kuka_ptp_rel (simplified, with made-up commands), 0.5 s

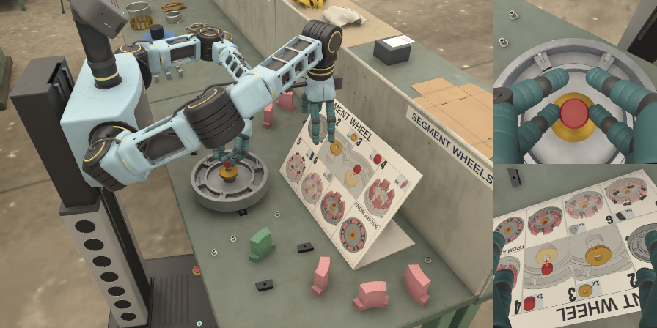R joints 120 18 -107 60 -62 98 130, 556 -122 302, 0 0 -100, 0 100 0, 112, tips 19 -66 131, 19 66 131, -19 66 131, -19 -66 131. L joints 83 37 -92 109 126 -69 16, 314 -12 132, -51 -49 -70, -69 72 0, 13, tips 19 16 130, 19 -13 129, -19 -20 131, -19 20 131. Torso joints 672. Base. Camera 332 -962 919, 4 76 -65, 99 -11 -7

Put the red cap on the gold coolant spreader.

L: PTP_REL {A1 -0.59, A2 -0.29, A3 -0.73, A4 -0.11, A5 -1.46, A6 0.64, A7 -0.09}
L: GRIP(0.0)
L: SET_thumb({thumb_x 0.0, thumb_y -14.7, thumb_z -6.3})
L: SET_index({index_x 0.0, index_y 20.9, index_z -9.2})
L: SET_middle({middle_x 0.0, middle_y 23.3, middle_z -11.1})
L: SET_ring({ring_x 0.0, ring_y -21.9, ring_z -10.2})
